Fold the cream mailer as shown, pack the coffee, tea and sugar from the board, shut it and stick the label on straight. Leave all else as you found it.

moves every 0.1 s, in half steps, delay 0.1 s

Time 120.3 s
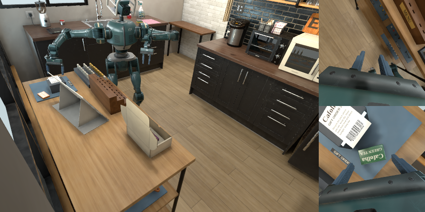C537 R294708617500593463400500499110e295647712 L488675633495591458401500512040e549631702

R499548487
R501540492
R499530496
R499516499
hold
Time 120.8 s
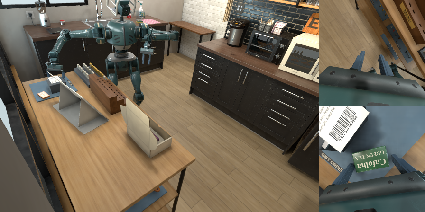C537 R293720614500593463400500499110e295648707 L488675633495591458401500512040e550631702

hold
R500500500500500500480
hold
hold
hold
hold
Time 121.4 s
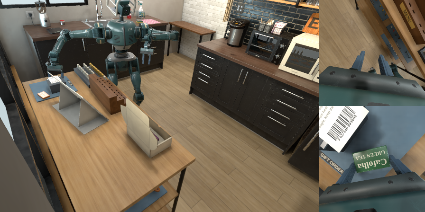C537 R293720614500593463400500499094e295648707 L488675633495591458401500512040e549631702

hold
R501496501500500500493
R501472507500500500504
R500446516
R498426528e506502540
R502416536e508502549
R519414531500504500500e506494537
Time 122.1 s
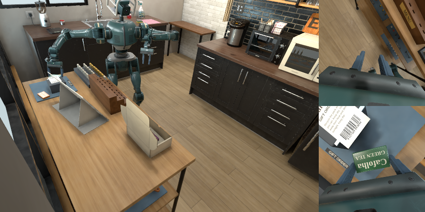C537 R293710617500593463400500499094e295648713 L488675633495591458401500512040e549631702

R538416522500510500500e504494523
R557422511500514500500
R572426500501516499500
R581434492501518499500
R589442483500520500500e488490447
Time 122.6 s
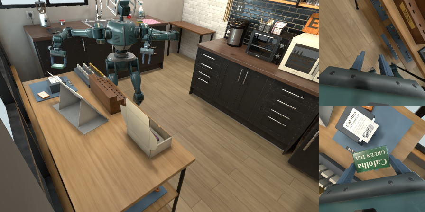C537 R305687623497593463400500509094e296646717 L488675633495591458401500512040e549631702

R591454473500522500500e489490419
R592466462499522499500
R591478454499522499500
R594484452501522499500
R591486449500520500500
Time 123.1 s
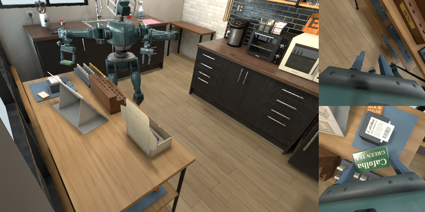C537 R329675614489593464404500529094e294641694 L488675633495591458401500512040e549631702

R591488449499520499500
R592490450499522499500
R594492452499522499500
R595494453499520499500e563478393
R593496455500520500500e573476401
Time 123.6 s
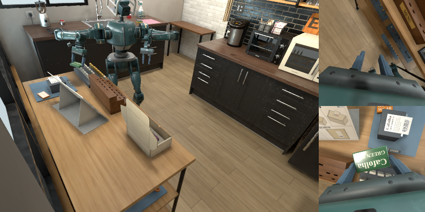C537 R355672601482593467412500548094e304635661 L488675633495591458401500512040e549631702

R598500456500520500500
R597502459500520500500
R597502462499520499500
R597504462499520499500
R599504461499520499500
